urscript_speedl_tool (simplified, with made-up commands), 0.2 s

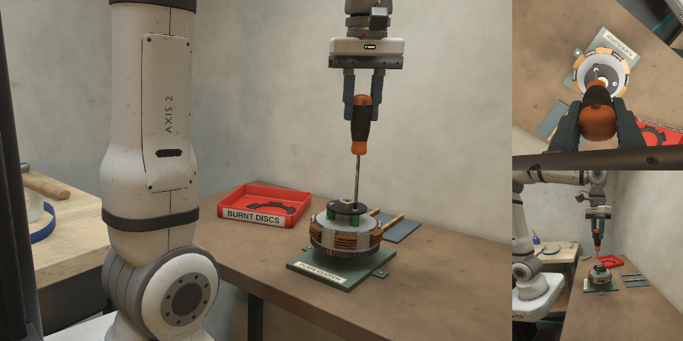R 177 97 731, 0 100 -2, -100 0 -2, 31. Camera 384, 0 26 96, 100 -2 0

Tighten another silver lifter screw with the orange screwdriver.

speedl(in_tool([-0.006, -0.006, 0.000, -0.02, 0.01, 1.25]), a=5)
rq_move(255)
